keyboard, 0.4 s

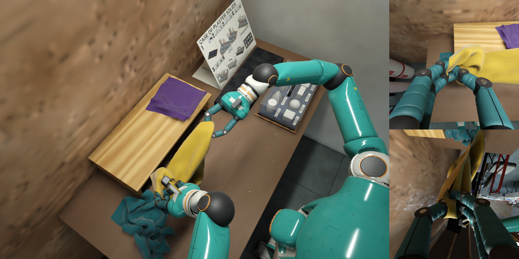R 16 681 394, -72 41 -56, 69 31 -66, 0, tips 0 -4 144, 12 1 146, -12 2 146. L -106 702 214, -55 75 36, 60 5 80, 0, tips 0 4 145, 12 -8 148, -12 2 144. Base. Camera 1121, -3 86 51, 100 4 0

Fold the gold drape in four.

R> a4 r68 s17 k1 e1 j3 L> a10 f11 s15 k1 l2
